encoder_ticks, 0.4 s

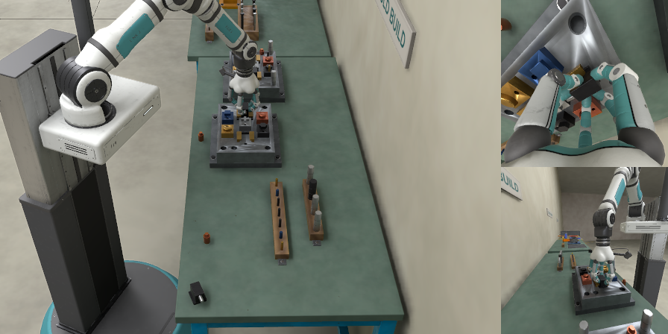R joints -67 54 86 3 38 40, 291 565 951, -2 5 -100, 91 41 0, 23, tips 0 -17 145, 28 -9 146, 10 18 145, -9 19 144, -27 -9 145. Torso joints 846. Base. Camera 1019 -1078 2164, -30 71 -64, 92 40 1
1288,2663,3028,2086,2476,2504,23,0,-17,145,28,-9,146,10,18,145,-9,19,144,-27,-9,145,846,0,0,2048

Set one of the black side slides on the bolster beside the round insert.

1298,2653,3050,2090,2463,2490,8,0,-1,136,5,-1,134,8,-2,135,-9,-1,135,-6,-1,134,846,0,0,2048
